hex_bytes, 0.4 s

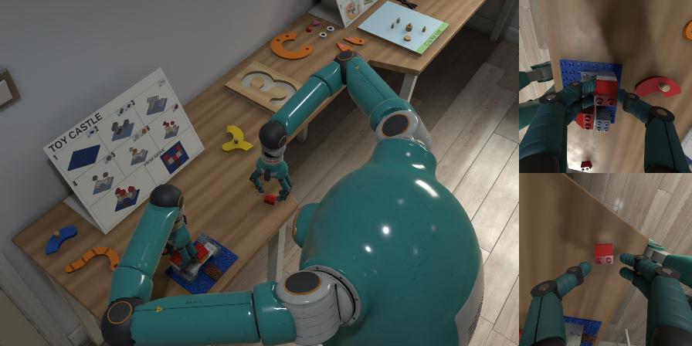R 42 1145 878, 1 100 -1, 94 -1 -34, 41, tips 0 -30 145, 12 28 146, -12 28 146. L -202 1117 646, 0 100 -3, -80 1 60, 25, tips 0 22 144, 12 -20 146, -12 -21 146. Base. Camera 1195, 0 77 64, 100 -1 0

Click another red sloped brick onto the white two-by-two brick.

8157E88EB800800800AC580080080080080080080080080080180279B800800800C94800929870800701855800718845800800800
